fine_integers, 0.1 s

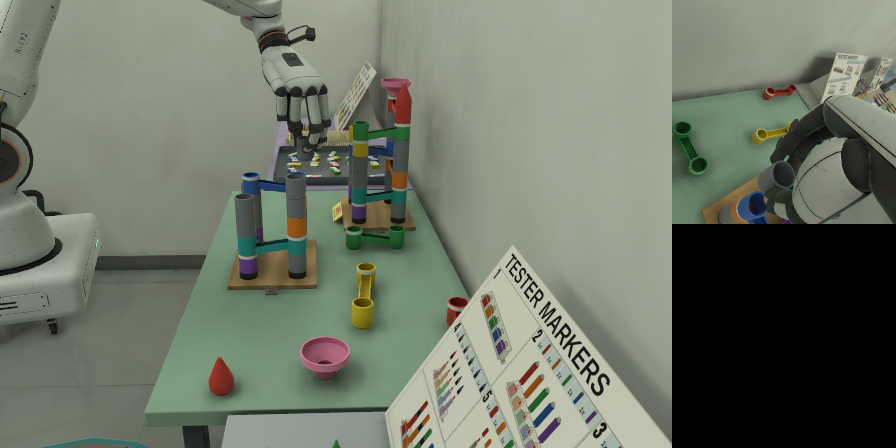R 620 147 264, 0 1 -100, 32 -95 0, 29, tips 22 39 176, 34 90 178, 8 89 178, -14 60 80, -31 59 72. Base. Camera 360 -988 556, 26 89 -38, 96 -28 0
61995,14743,26378,-30956,-5025,-65,2945,2172,3911,17634,3388,9022,17826,844,8950,17795,-1446,6036,7953,-3111,5948,7231,0,0,0

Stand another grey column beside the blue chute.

60504,15893,24894,-30989,-4475,202,1476,2181,5321,17330,3278,8210,17612,818,8239,17551,-1452,6190,7873,-3048,5941,7233,-8,28,1
